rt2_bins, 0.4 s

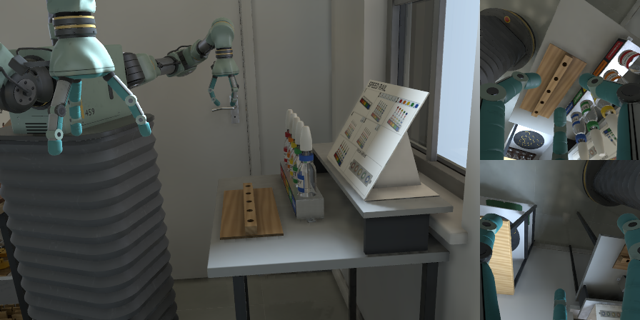R 377 -358 400, 0 0 -100, 0 100 0, 142, tips 0 -82 147, 71 41 147, -71 41 147. L 283 459 339, 0 0 -100, 19 98 0, 54, tips 0 35 147, 30 -17 147, -30 -17 147. Base. Camera 828 -875 516, -35 90 -27, 94 34 -7

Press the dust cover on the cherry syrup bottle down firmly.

1 128 128 128 128 128 128 0 128 128 128 128 128 128 128 128 128 128 128 128 128 128 128 159 128 128 128 128 128 128 128 128 128 128 128 128
